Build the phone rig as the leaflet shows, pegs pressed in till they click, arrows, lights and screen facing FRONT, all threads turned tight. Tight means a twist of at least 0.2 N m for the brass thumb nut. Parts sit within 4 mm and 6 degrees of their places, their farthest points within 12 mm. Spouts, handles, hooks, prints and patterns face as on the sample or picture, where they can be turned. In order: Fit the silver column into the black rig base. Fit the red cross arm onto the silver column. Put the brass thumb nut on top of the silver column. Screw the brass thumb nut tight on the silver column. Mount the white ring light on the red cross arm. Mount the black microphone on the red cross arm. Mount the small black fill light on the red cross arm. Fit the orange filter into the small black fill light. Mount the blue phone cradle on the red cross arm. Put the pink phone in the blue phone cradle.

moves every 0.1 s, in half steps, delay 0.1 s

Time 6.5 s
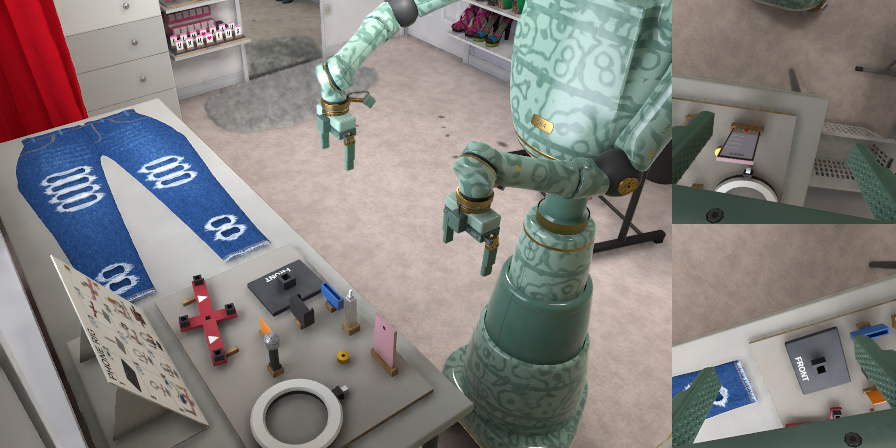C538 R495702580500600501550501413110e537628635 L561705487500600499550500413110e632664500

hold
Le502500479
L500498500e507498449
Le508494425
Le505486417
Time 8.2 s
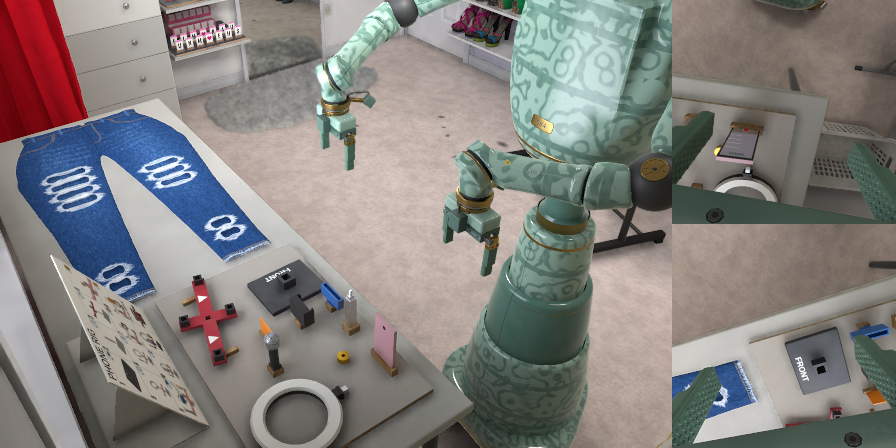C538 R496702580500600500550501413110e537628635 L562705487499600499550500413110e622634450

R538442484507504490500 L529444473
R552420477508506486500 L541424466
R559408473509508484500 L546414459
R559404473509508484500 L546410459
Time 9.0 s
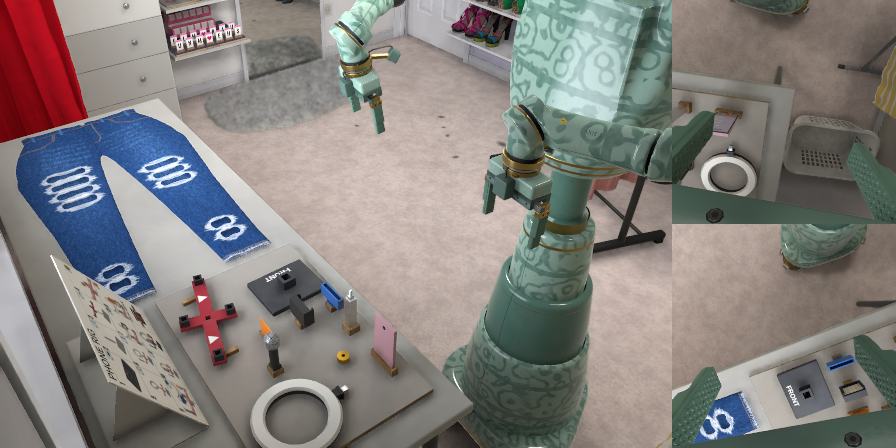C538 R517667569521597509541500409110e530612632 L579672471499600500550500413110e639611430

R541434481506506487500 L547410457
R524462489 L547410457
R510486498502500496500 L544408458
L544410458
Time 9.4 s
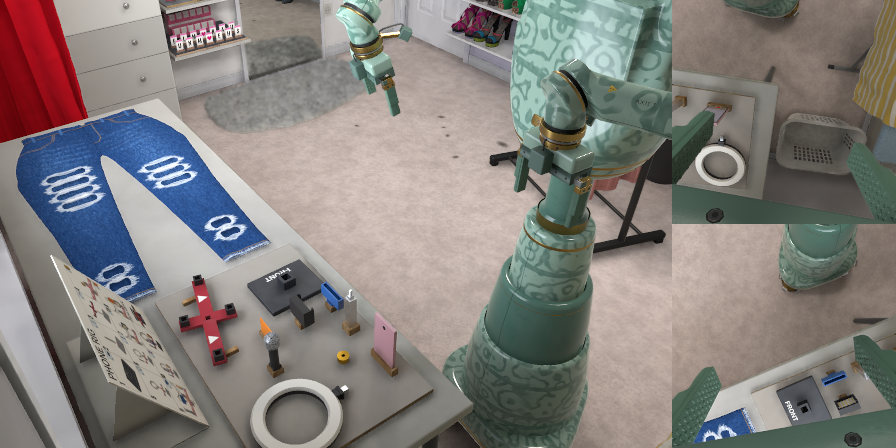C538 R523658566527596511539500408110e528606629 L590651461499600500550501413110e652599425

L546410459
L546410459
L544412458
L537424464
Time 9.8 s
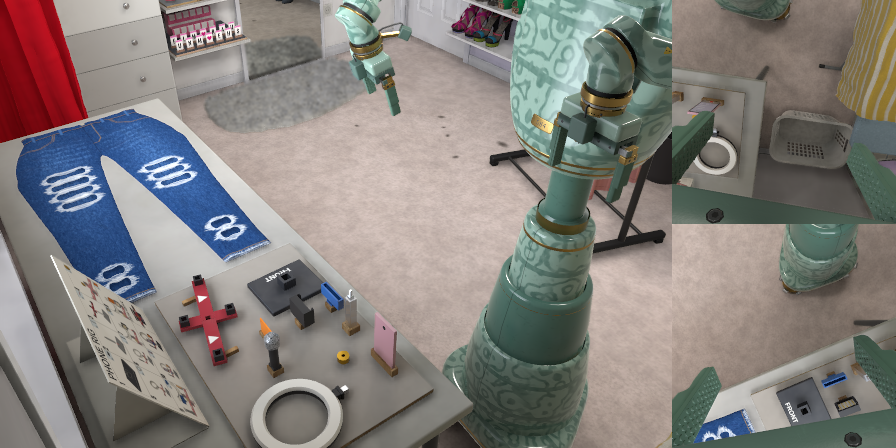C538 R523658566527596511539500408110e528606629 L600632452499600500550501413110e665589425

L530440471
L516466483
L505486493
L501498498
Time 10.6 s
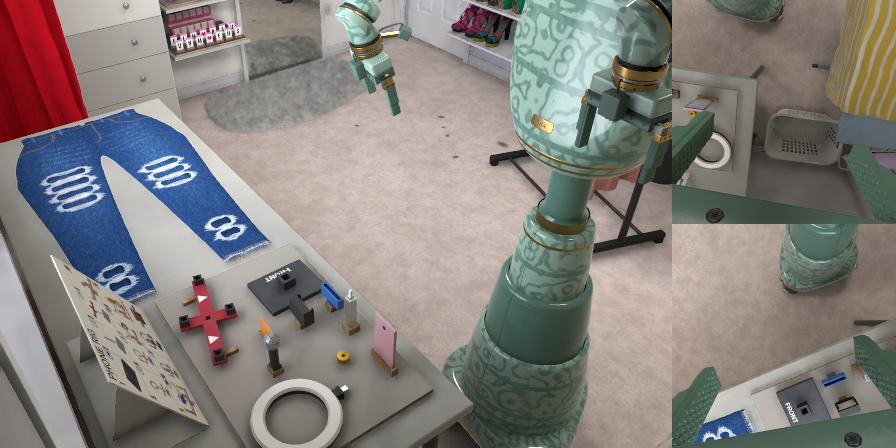C538 R523658566527596511539500408110e527606629 L603626449500600500550500413110e669586425

B508500504
B511500506
B515500508
B518500510
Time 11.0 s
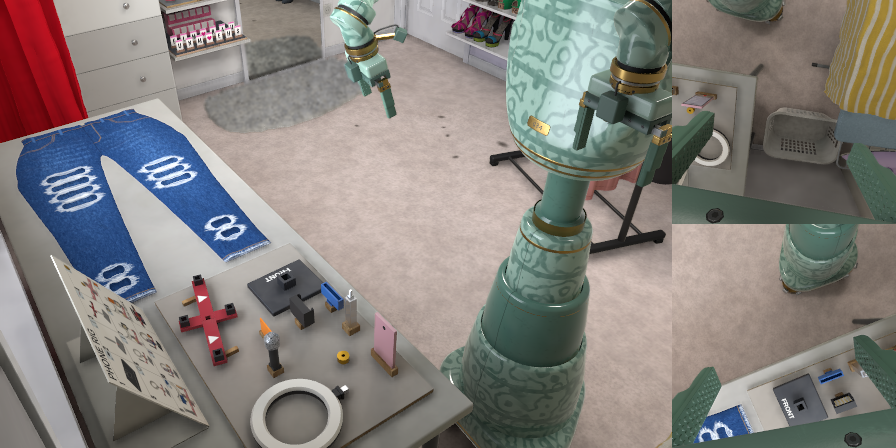C538 R519658562527596512541500409110e522606625 L601626446500600500551500414110e668586423

B521500512
B524500513
B526500514
B527500515
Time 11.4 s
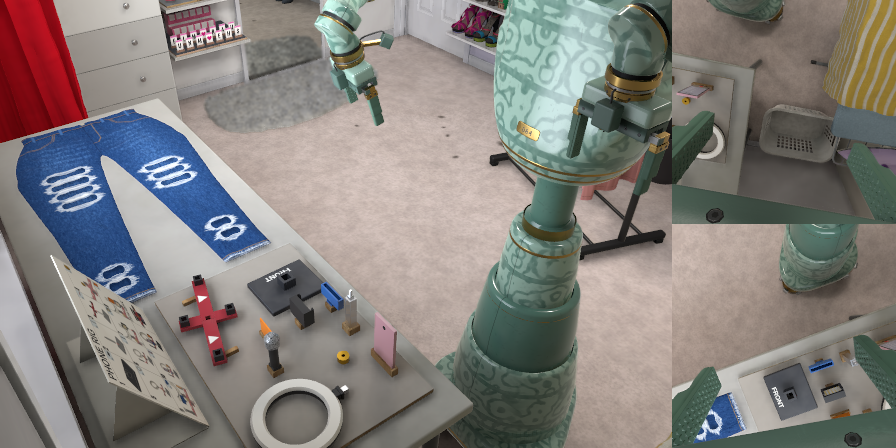C538 R510658552526596513544500410110e511606615 L596626440500600500555500416110e664586419

B528500516
B529500516
B529500516
B530500516
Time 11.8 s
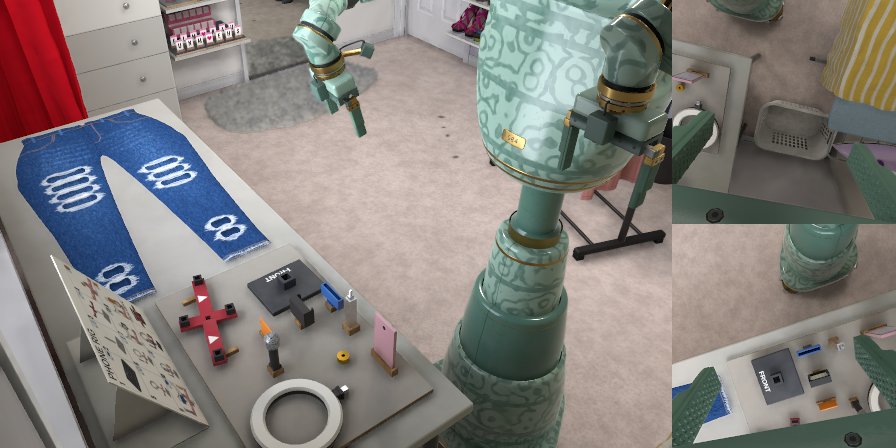C538 R500658540526596514549500413110e498606603 L591626432500600500559500419110e660586415

B529500515
B528500515
B526500515
B524500514
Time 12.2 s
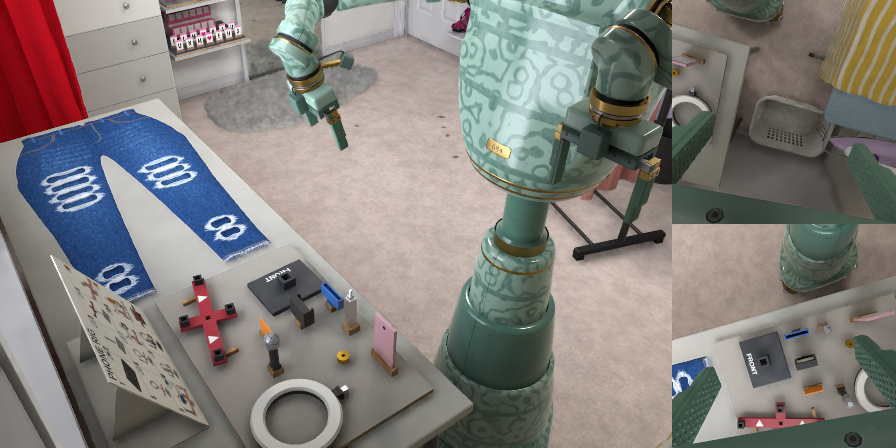C538 R490658527525596515553500415110e485606590 L586626423500600500562500422110e656586410

B522501512
B520500510
B517500509
B513500508
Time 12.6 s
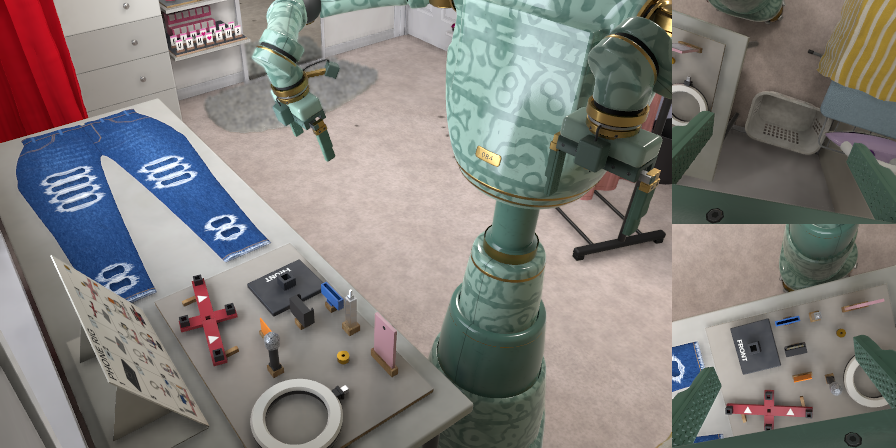C538 R483658517525596516556500417110e477606581 L583626417500600500565500424110e654586406

B510500506
B507500503
hold
hold
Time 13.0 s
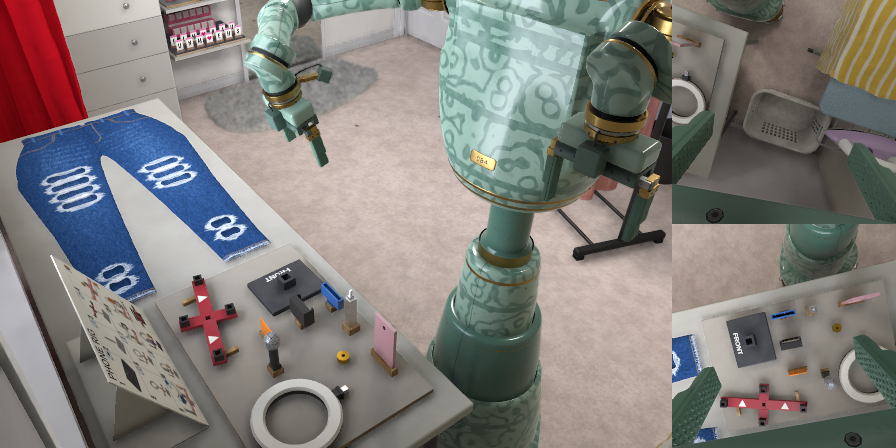C538 R482658515524596516556500417110e474606577 L582626415500600500566500425110e653586404

hold
hold
R500502500 L500502500
R500508500e498500499 L500508500e500508500
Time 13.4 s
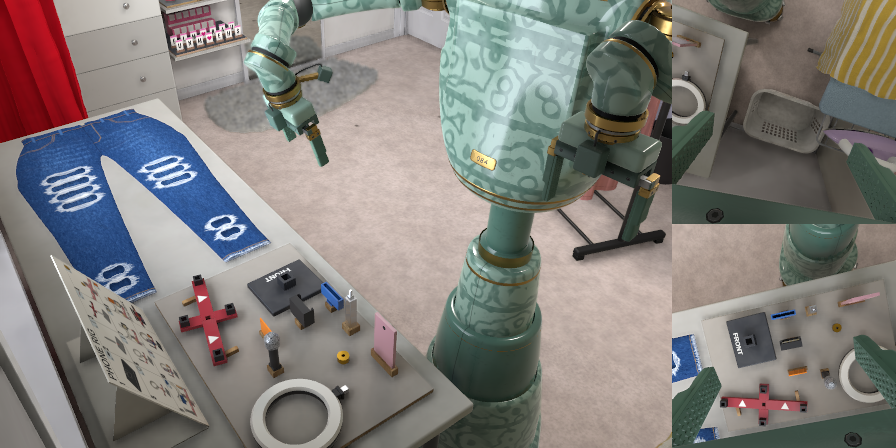C538 R482659515524596516556500417110e474606577 L583626415500600500566500425110e653586404

R500516500e497504501 L500516500e500516500
R502522501e497512501 L502522501e500522500
R500528500e497518501 L502528501e500528500
R500536500e497526501 L500536500e500536500
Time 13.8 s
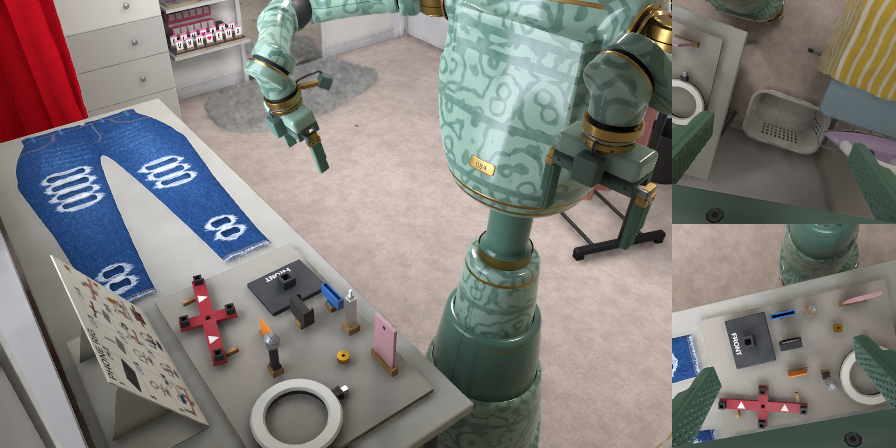C538 R482663515524596516556500417110e474609577 L583631415500600500566500425110e653591404

R499542502e497532501 L500544500e500542500
R500548500e497538501 L500548500e500544500
R500552500e498542499 L500552500e501548498
R502546501e498538499 L500546500e501544498
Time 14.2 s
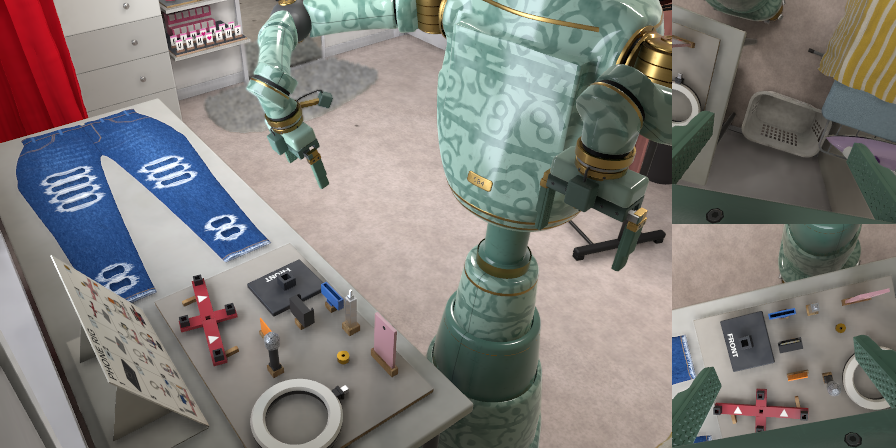C538 R482675515524596516556500417110e473617577 L583643415500600500566500425110e653601404

R502540501e497534501 L502540501e500538500
R500542500e497536501 L502540501e501540498
R500540500e498536499 L500540500e500542500
R500532500e498532499 L500534500e498534499
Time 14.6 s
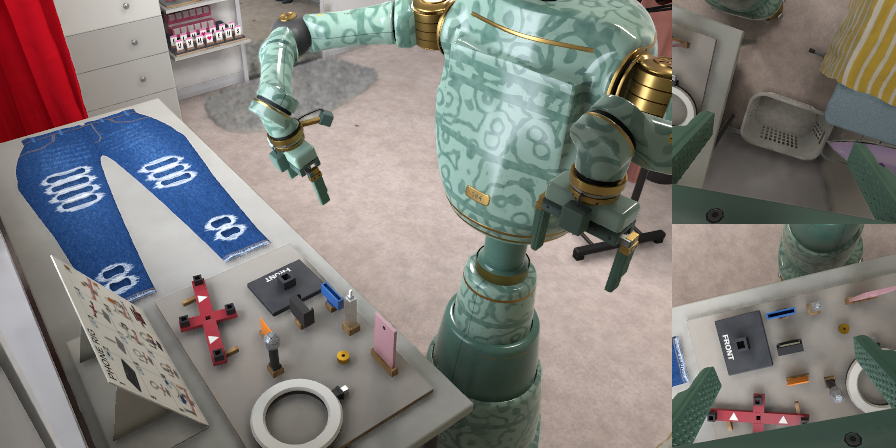C538 R482683515524596516556500417110e473625577 L583651415500600500566500425110e653610404

R502528501e497528501 L500528500e498528499
R502536501e496532499 L502534501e498534499
R500542500e496538499 L502542501e499544497
R500542500e496540499 L500542500e499546497
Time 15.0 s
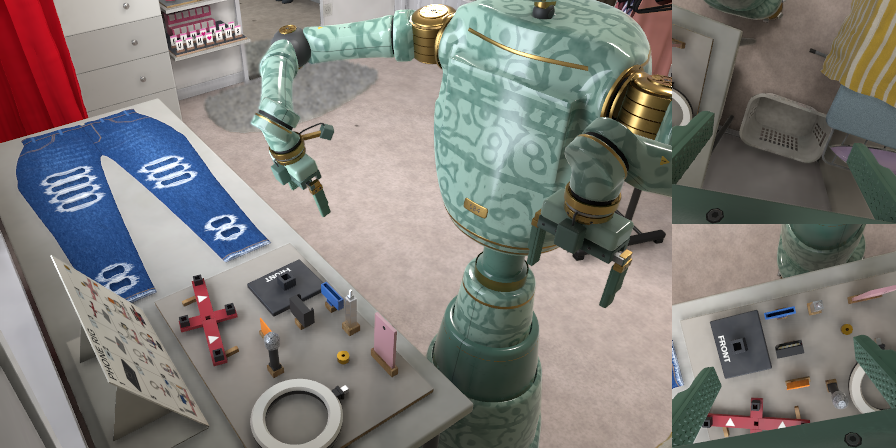C538 R482692515524596516556500417110e472632577 L583660415500600500566500425110e653617404

R500542500e496540499 L500542500e498544496
R500544500e496542499 L500544500e499544497
R501546503e496544499 L502546501e499546497
R501542503e496542499 L502544501e498544496
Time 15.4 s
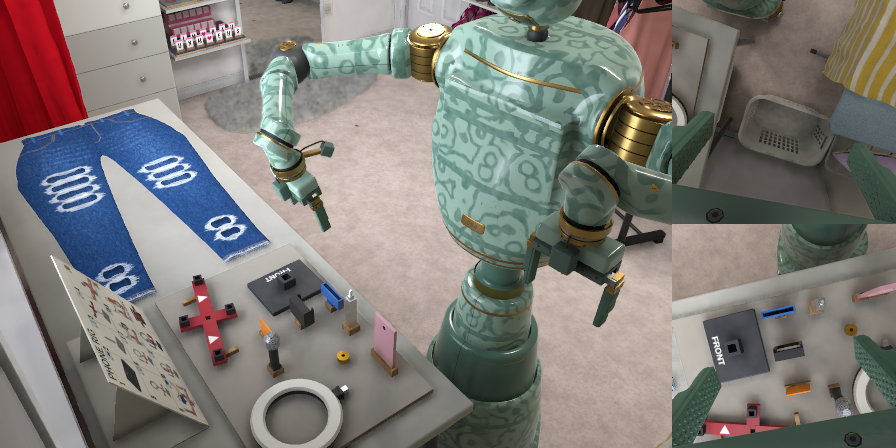C538 R482702515524596516556500417110e471641577 L583670415500600500566500425110e653627403

R500538500e496538499 L500540500e498542496
R500538500e495536497 L500538500e498540496
R500540500e494538498 L500538500e498540496
R502542501501500498500e494542498 L500542500e498544496
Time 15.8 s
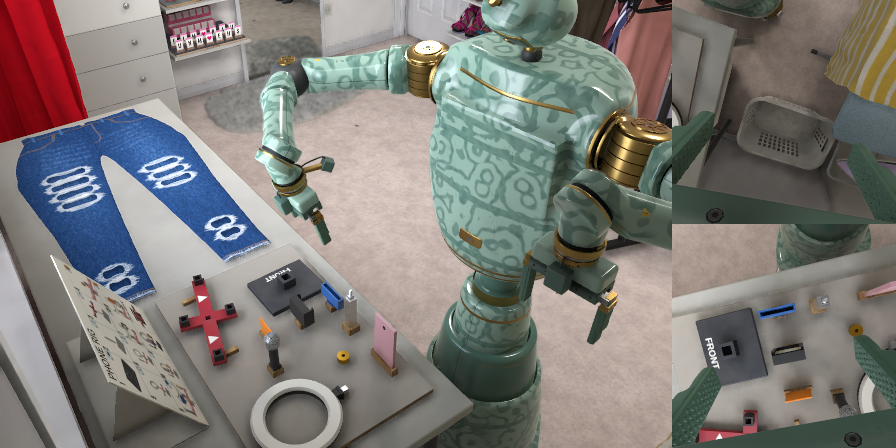C538 R482710515524596516556500417110e470649577 L582677415500600500566500425110e652636402

R502544501e494544498 L500544500e498546496
R500544500e494542498 L500544500501500498500e498546496
R500542500e493538500 L502540501e498542496
R500542500e493540500 L502542501e498544496
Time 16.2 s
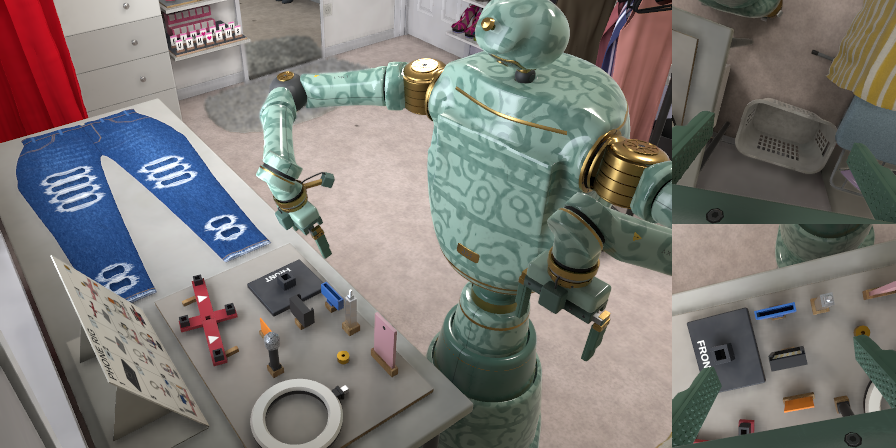C538 R482719515525595517556500417110e469658577 L582687415500600500566500425110e652646401

R500544500e493544500 L502544501e499546494
R499542502e493544500 L500544500e499546494
R501542503e493542500 L500544500e499546494
R502544501e493542500 L499544502e499546494
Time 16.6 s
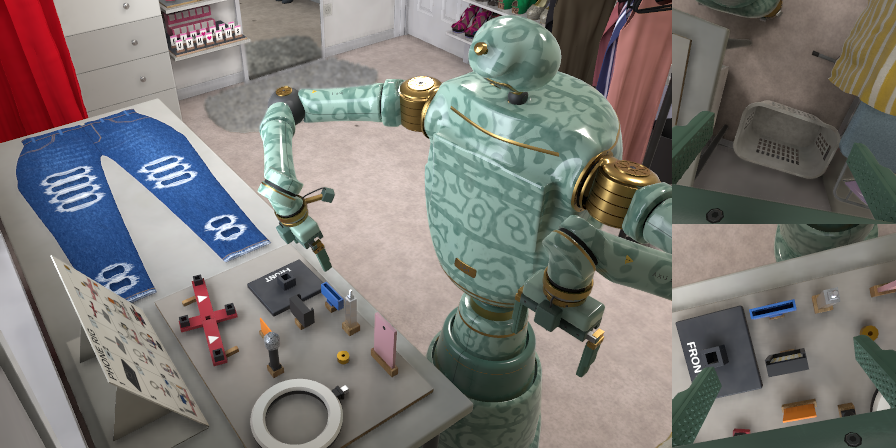C538 R482729515525595517556500417110e467668577 L582697415500600500566500425110e652656400

R500540500e493540500 L502540501e499544494
R500540500e493540500 L500540500e501542496
R502538501e493538500 L500538500e499540494
R502538501e493538500 L502536501e499540494
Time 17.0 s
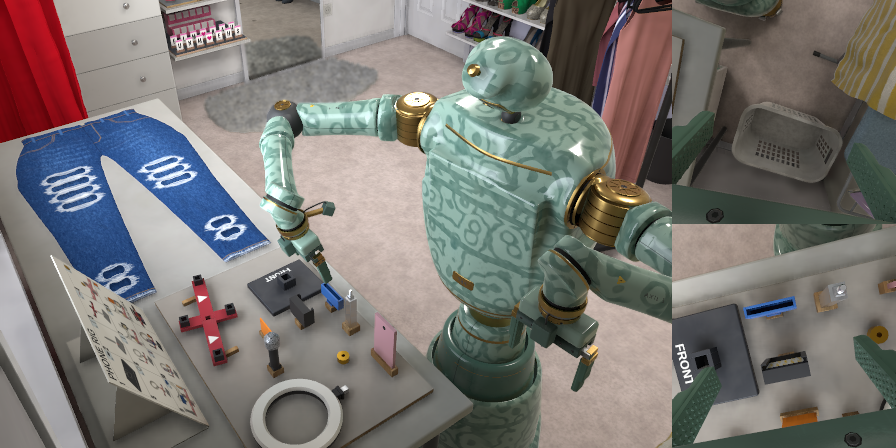C538 R482738515525595517556500417110e465676577 L582705415500600500566500425110e651665399

R502536501e491536499 L502534501e499540494
R500534500e491536499 L502536501e499544494
R500532500e490536500 L500532500e499542494
R502526501e492532502 L501526503e496536495
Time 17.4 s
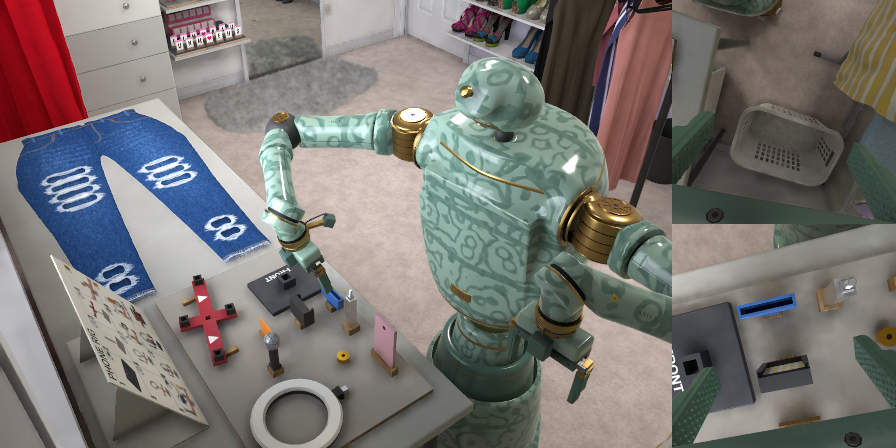C538 R482746515525595517556500417110e464684577 L582714415500600500566500425110e651674398

R502518501499500502500e494522501 L501520503e498528496
R500510500e497510501 L502512501499500502500e501516498
Le504508501
hold
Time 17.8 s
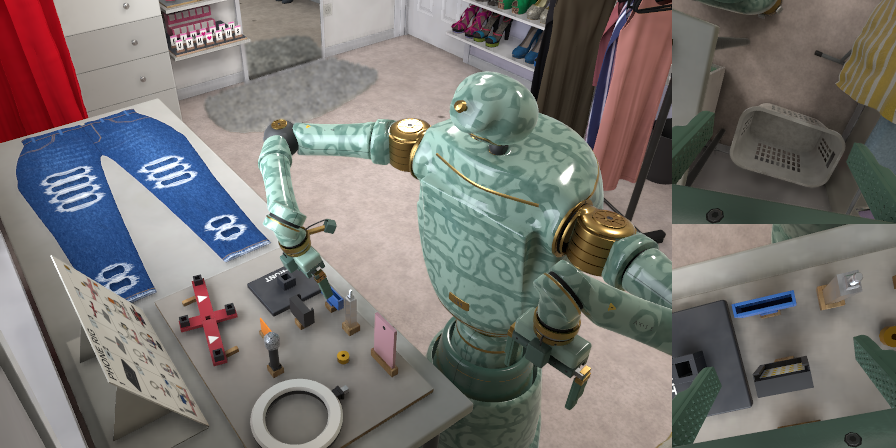C538 R482748515524596516556500417110e463687577 L583716415499600499566500425110e651678398

hold
hold
hold
E499499
E484490
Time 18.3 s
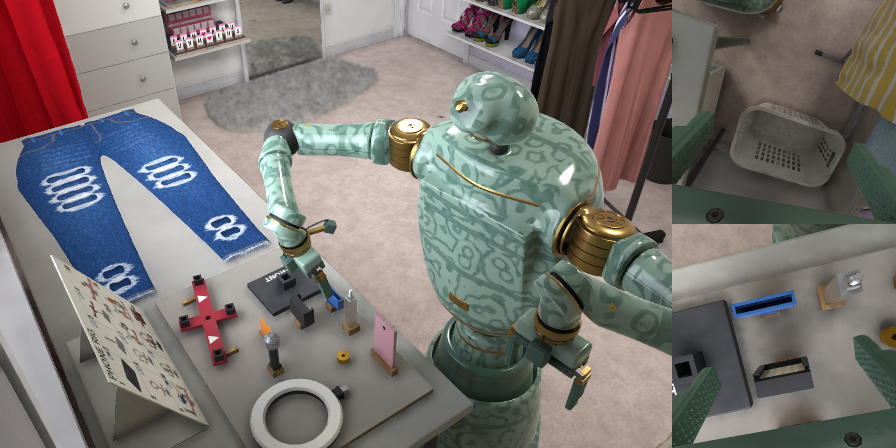C538 R482748515524596516556500417110e463687577 L583716415500600500566500425110e651678398

E455472
E423452
E401439
E397436
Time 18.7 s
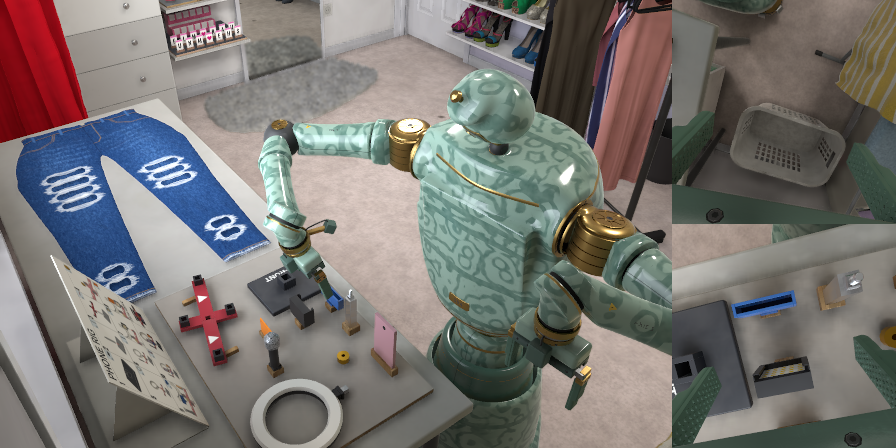C538 R482748515524596516556500417110e463687577 L583716415500600500566500425110e651678398

E414447
E446466
hold
hold
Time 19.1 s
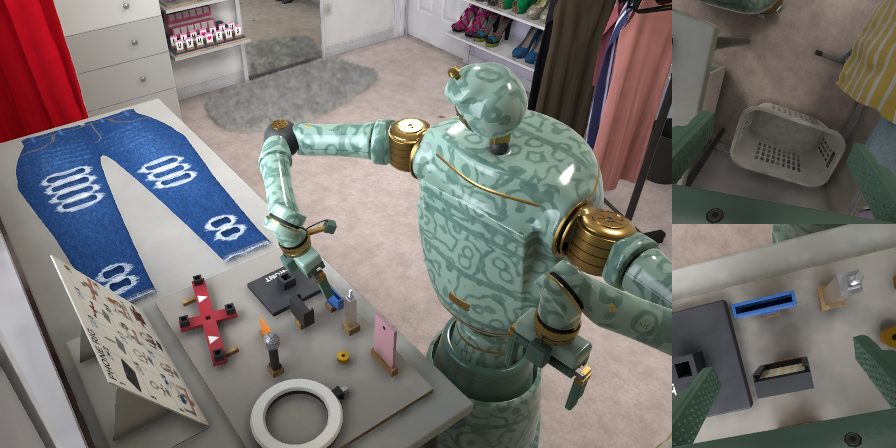C538 R482748515524596516556500417110e463687577 L583716415500600500566500425110e651678398

hold
hold
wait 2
R529488487500500500472
R555476470500500500460
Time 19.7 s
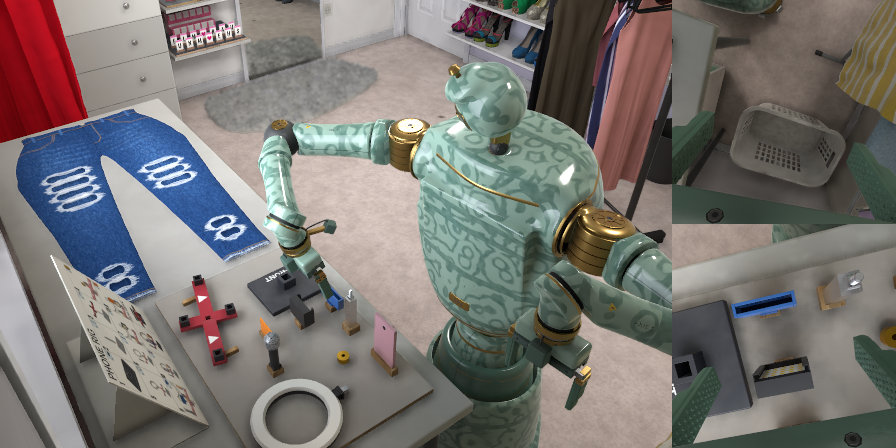C538 R484747514525596516556500417104e462687576 L583716415500600500566500425110e651678398

R570472461502500500460
R572480463502500500470
R555506480
R534528495
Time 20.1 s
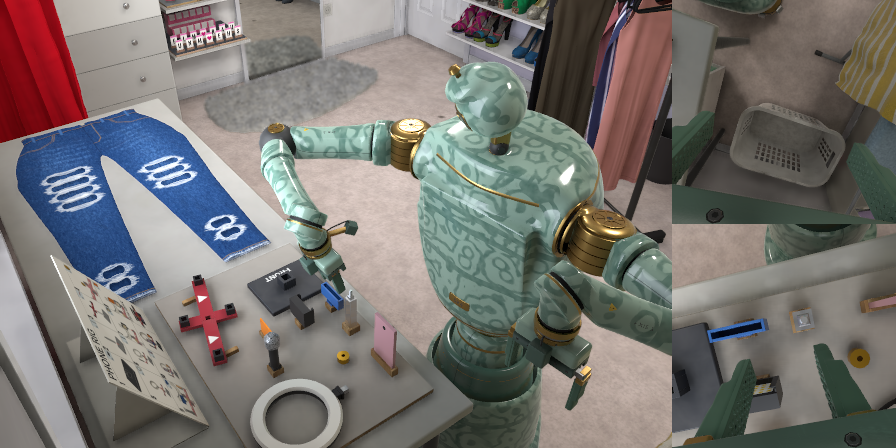C538 R497743507524596517557501418043e461685565 L583716415500600500566500425110e651678398

R518526501
hold
hold
hold
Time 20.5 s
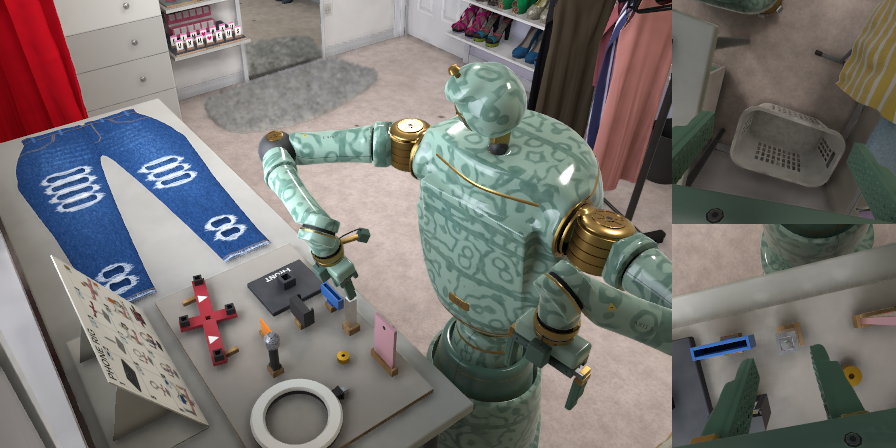C538 R500747506524596517556500417043e461687564 L583716415500600500566500425110e651678398

R502512500498502500500
R504526498
R508538502
R514546507
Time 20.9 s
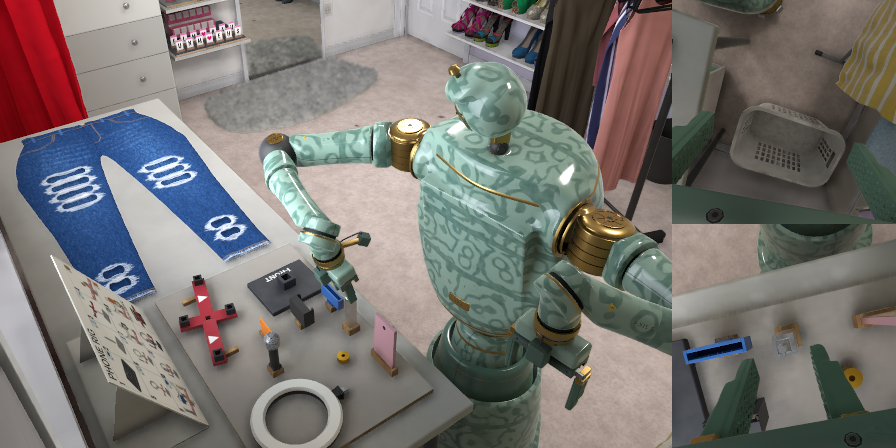C538 R501754507524596516556500417043e461690564 L583716415500600500566500425110e651678398

R516552511
R514552509
R510540506
R508526504
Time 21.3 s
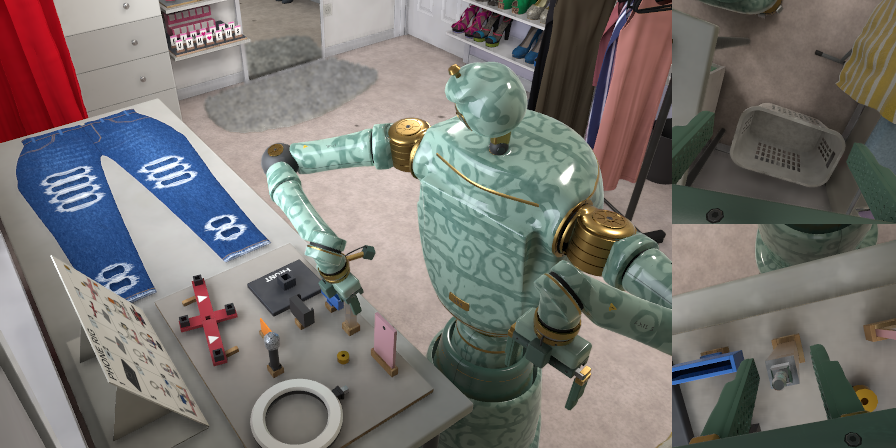C538 R503763508524596516556500417043e462696564 L583716415500600500566500425110e651678398

hold
R502502502
hold
R500500500500500500474
hold
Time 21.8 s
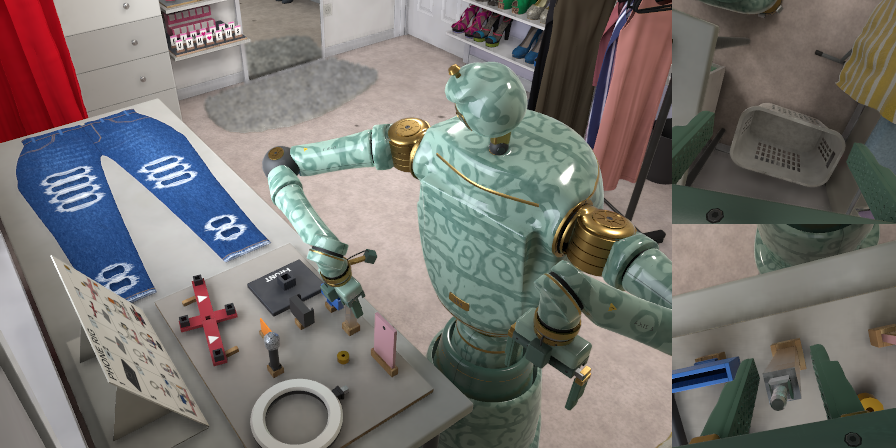C538 R504764508524596516556500417043e462698564 L583716415500600500566500425110e651678398

hold
hold
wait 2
R502472502500500500490
R502442502500500500490
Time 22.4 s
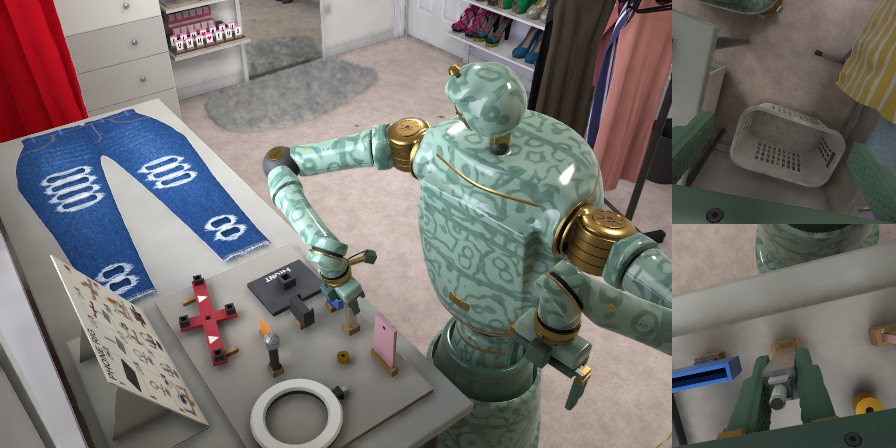C538 R504763508524596516556500417019e462696564 L583716415500600500566500425110e651678398

R500428500500500500490
R496430504
R471442525
R448458548500498500500
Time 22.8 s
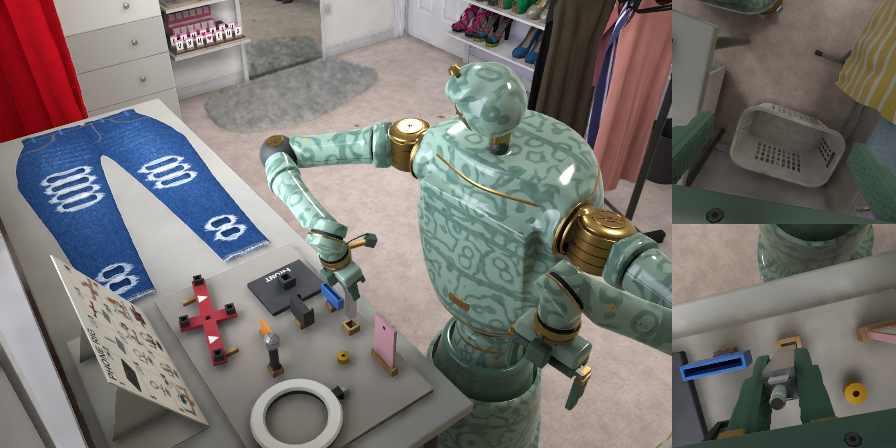C538 R503749509524596516556500417019e461687568 L583716415500600500566500425110e651678398

R431472565
R423482571502498500500
R419488573502498500500
R419492573
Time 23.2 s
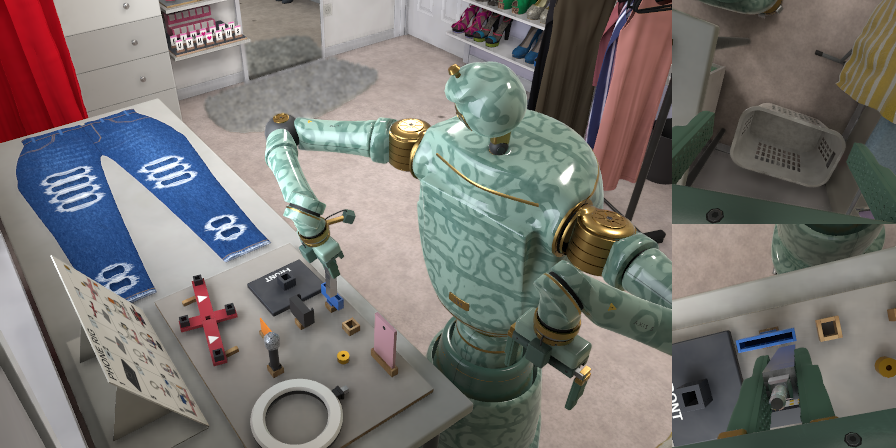C538 R488744523524596516557499418019e466684587 L583716415500600500566500425110e651678398

R419496573502498500500
R421498573
R423502569
R434508559500498502500
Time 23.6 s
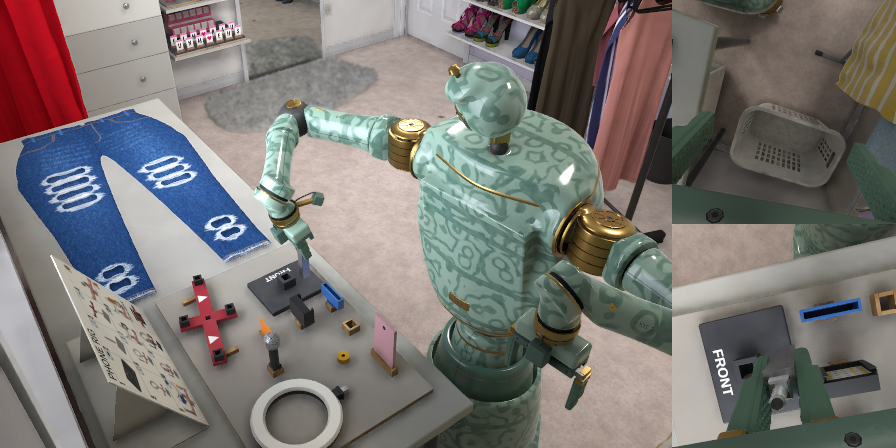C538 R469743540525595517557499418019e472683600 L583716415500600500566500425110e651678398

R456522540
R477534521
R492526508
R498508502
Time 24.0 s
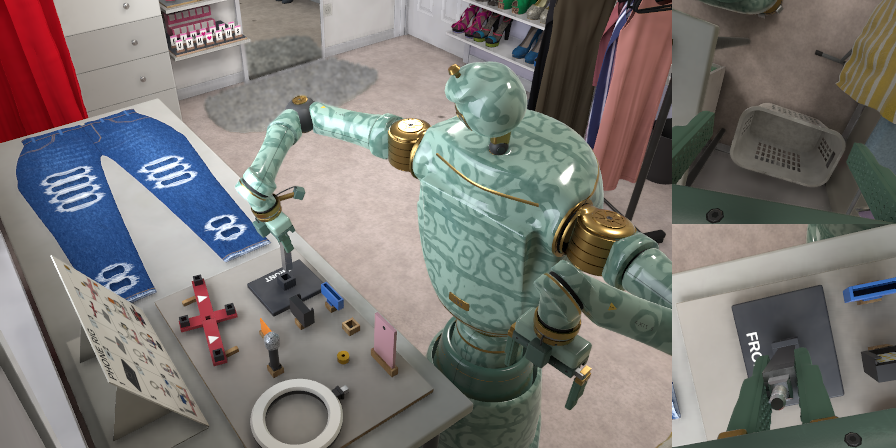C538 R463748546524596517558500419019e474685603 L583716415500600500566500425110e651678398

hold
hold
R498512500
R494524498500500498500
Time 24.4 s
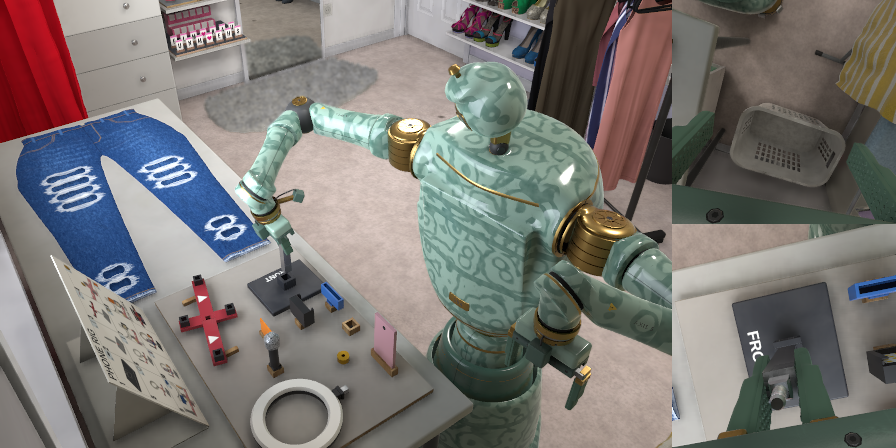C538 R463750546524596517558500419019e474685603 L583716415500600500566500425110e651678398

R496524498
R500516500
R500512500
R500512500
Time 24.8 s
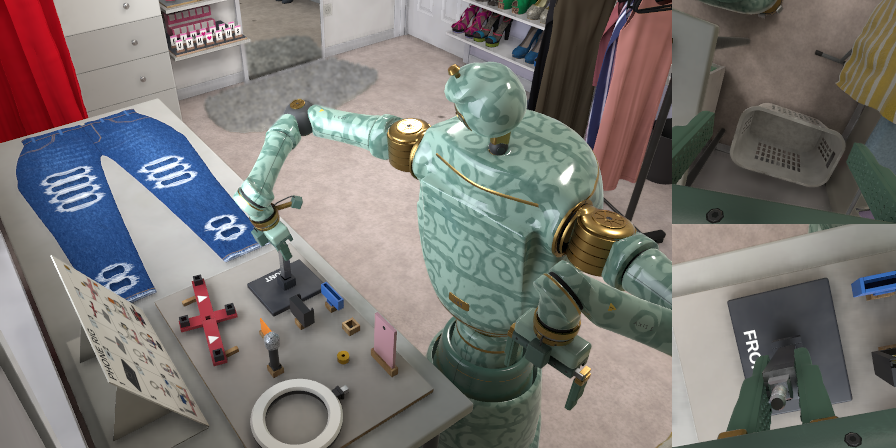C538 R462754545525595517558499419019e473686602 L583716415500600500566500425110e651678398

hold
hold
hold
hold
hold
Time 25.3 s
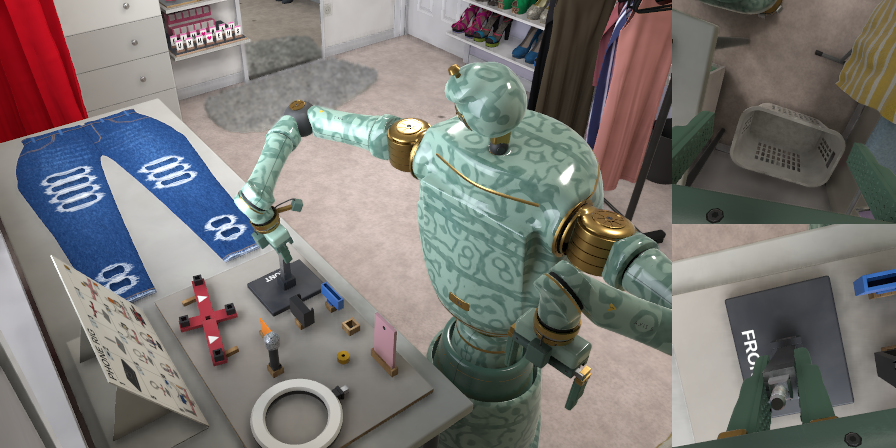C538 R462755545525595517558499419019e473686602 L583716415500600500566500425110e651678398

R500512500
R500524500
R502526500
R502524502
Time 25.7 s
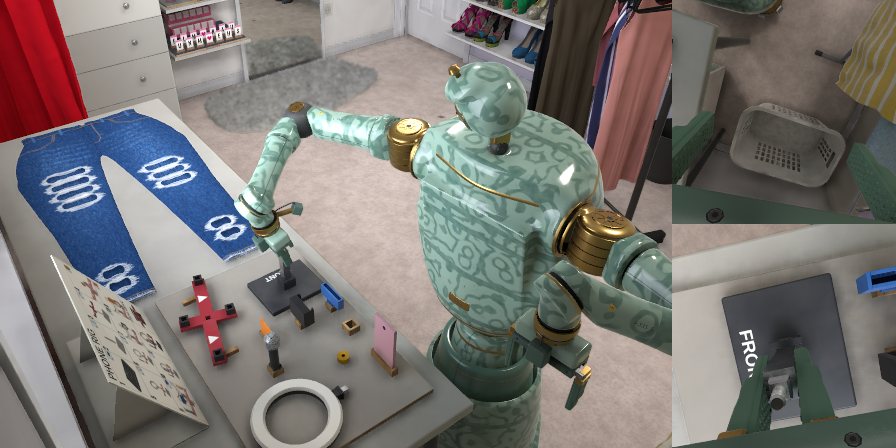C538 R462759545525595517558499419019e473688601 L583716415500600500566500425110e651678398

R500522500
R500520500
R500520502
hold
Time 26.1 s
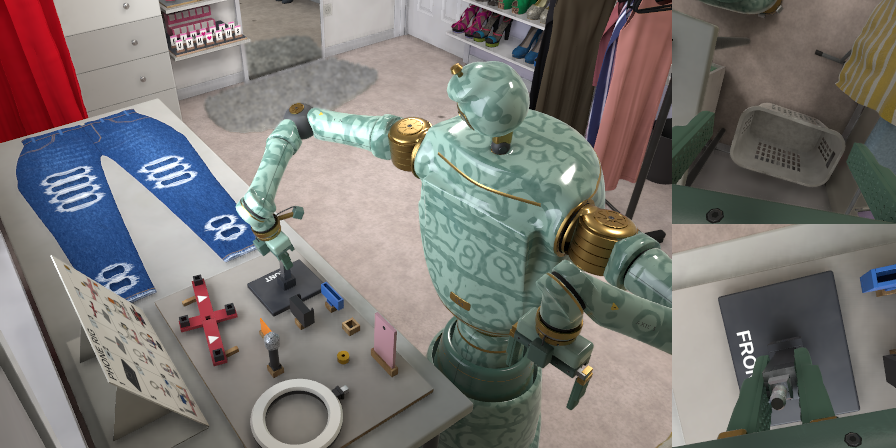C538 R462761545524596517558500419019e472688601 L583716415499600500566500425110e651678398

hold
hold
R500508502
R500496502
R500494502
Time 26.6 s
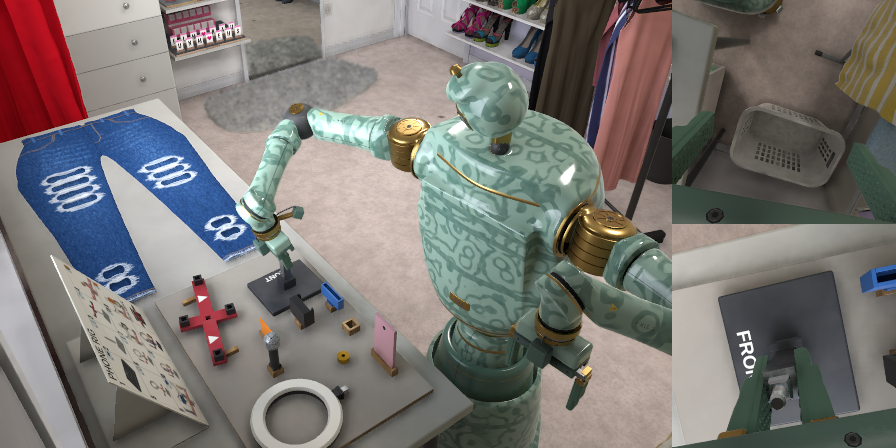C538 R462761545524596517558500419019e473688601 L583716415500600500566500425110e651678398

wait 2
R500494500
hold
R500496500
R500498500500500500516
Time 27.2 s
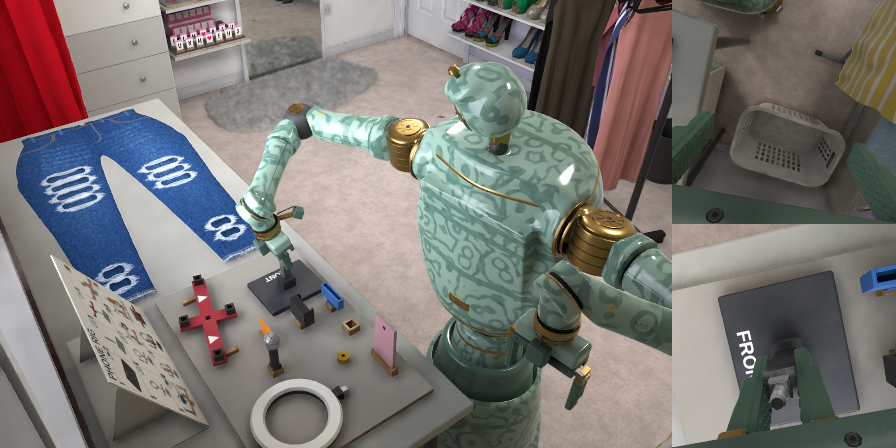C538 R462761545524596517558500419019e473688601 L583716415500600500566500425110e651678398

hold
hold
hold
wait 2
R500468502
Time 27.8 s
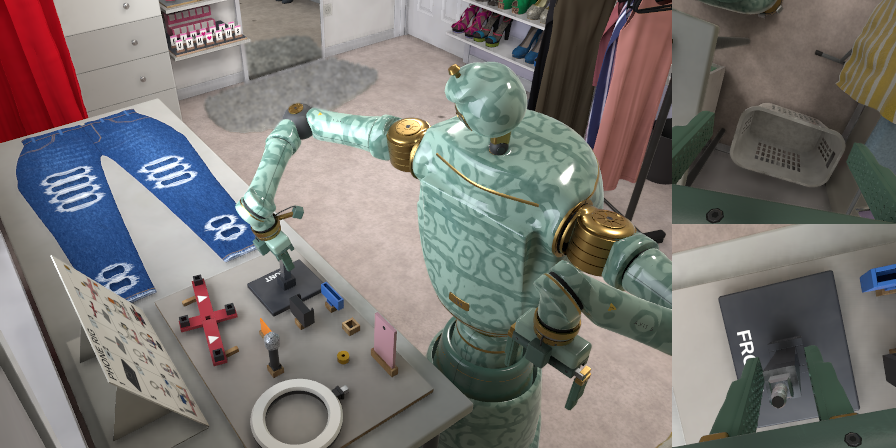C538 R462760545524596517558500419035e473688601 L583716415500600500566500425110e651678398

R500434502
R502416500
R500414500500502500500
R492426498500510498500
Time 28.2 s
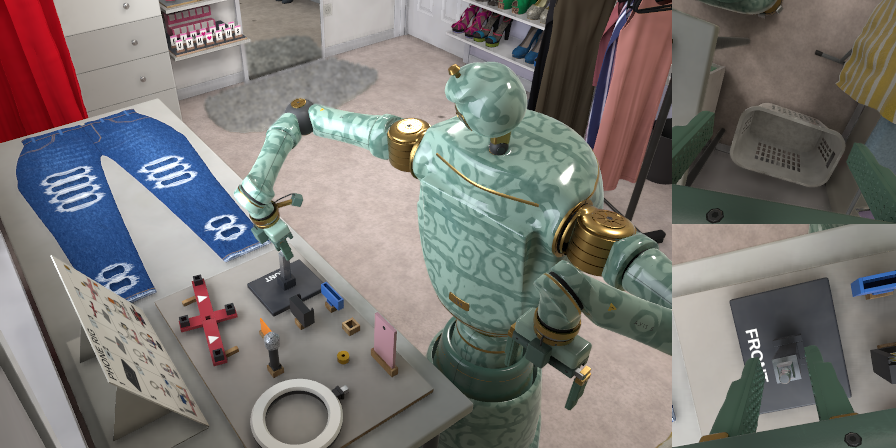C538 R462747545524596517558500419035e474684603 L583716415500600500566500425110e651678398

R482448493502520498503
R474480489502528498500
R468506489500534498500
R467518487500538498500
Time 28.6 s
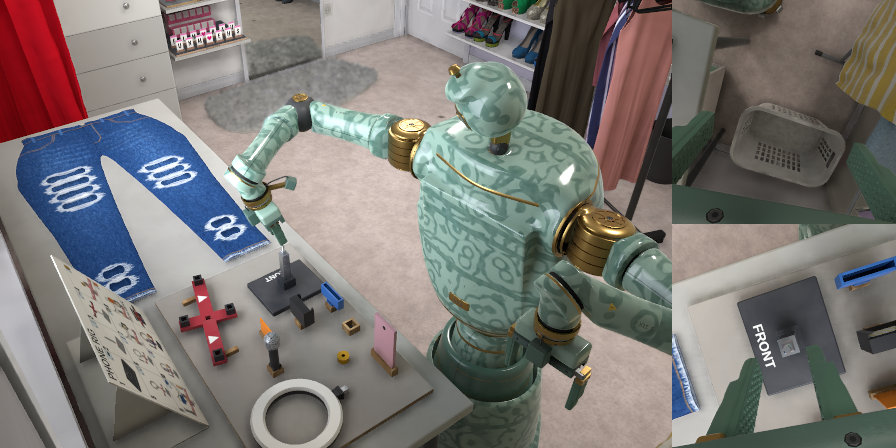C538 R457739543528595512541499409038e473683602 L583716415500600500566500425110e651678398

R467520487500538500503
R465520487500538500500
R465520487500538500500
R467520487500538500500
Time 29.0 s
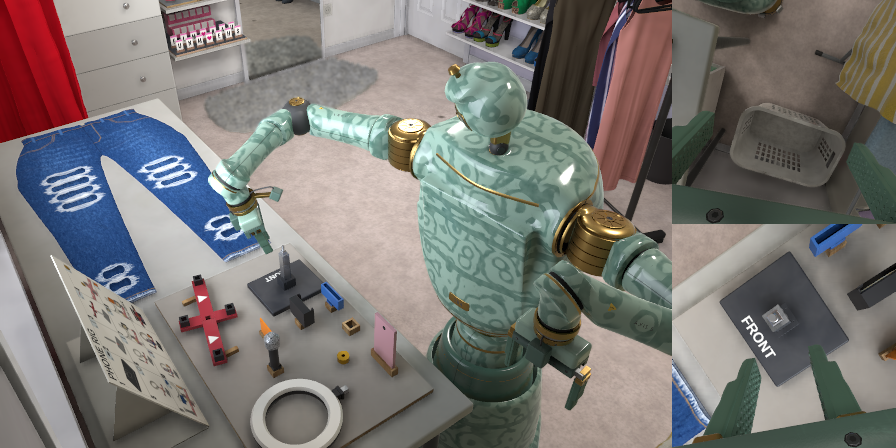C538 R450743541531595505517499401041e471684598 L583716415500600500566500425110e651678398

R465520487500538500504
R465520487500538500500
R467520487500538500500
R465520487500538500500
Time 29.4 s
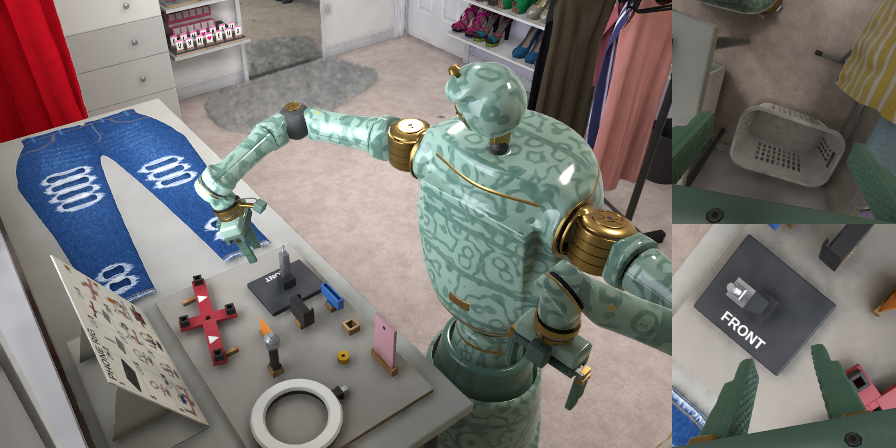C538 R441748538532595495485500401045e469686595 L583716415500600500566500425110e651678398

R465520487500538500503
R465520487500536500500
R465520485498536500500
R463520487498538500500
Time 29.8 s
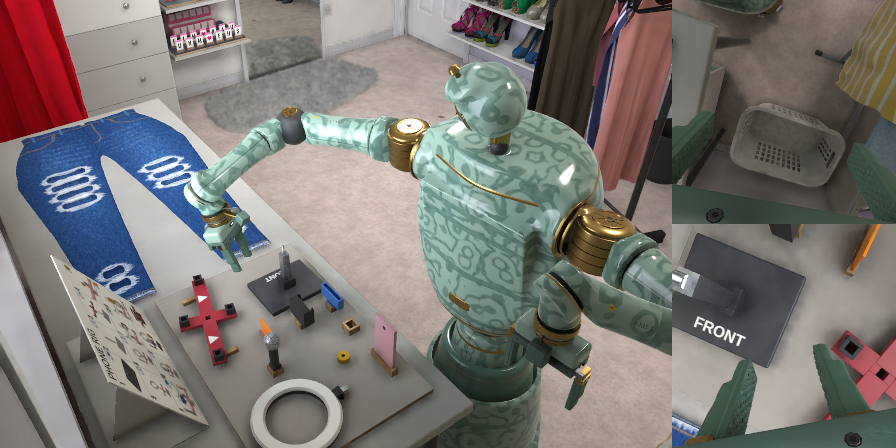C538 R433753534530594486458500409048e468688591 L583716415500600500566500425110e651678398

R463520487500538502503
R465518487500538502500
R465518487500538500500
R463520487498538500500
